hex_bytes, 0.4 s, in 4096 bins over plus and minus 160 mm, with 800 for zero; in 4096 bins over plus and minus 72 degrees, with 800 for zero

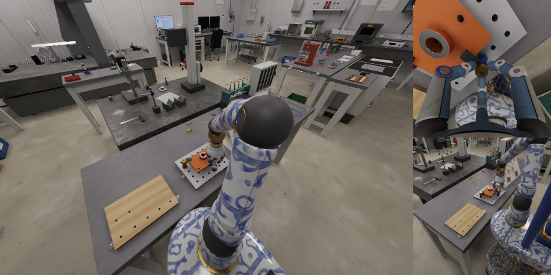R 45 606 450, 1 100 0, 79 0 -61, 26, tips 0 -21 147, 18 9 146, -19 11 147. Base. Camera 685, 0 68 73, 100 0 0

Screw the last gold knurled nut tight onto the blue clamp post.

7F97FF8037FF7FE2D2C308007E47FB8158128007ED809801800800800
